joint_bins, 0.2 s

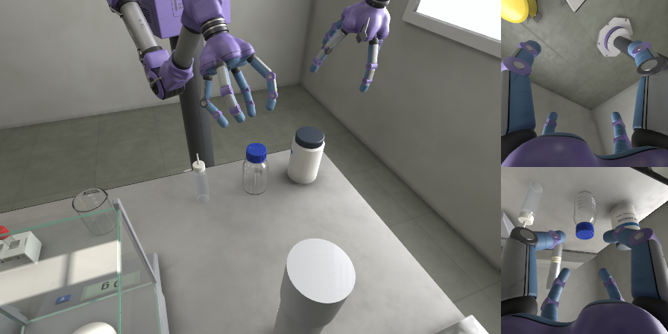R joints 36 1 107 47 -134 8, 714 -275 1121, 61 -5 -79, 62 66 43, 100, tips 0 -60 179, 60 0 179, 0 60 179, -60 0 179. L joints 91 -11 10 106 162 -170, 720 127 1143, -28 8 -96, -31 -95 1, 195, tips 0 110 179, 110 0 179, 0 -110 179, -110 0 179. Camera 1144 -656 1475, -53 50 -68, 67 74 2

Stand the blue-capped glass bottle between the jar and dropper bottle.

118 132 157 138 125 128 131 128 128 128 128 128 128 128 128 128 128 128 128 128 128 128 128 128 128 255 128 128 128 128 128 128 128 128 128 128 128 128
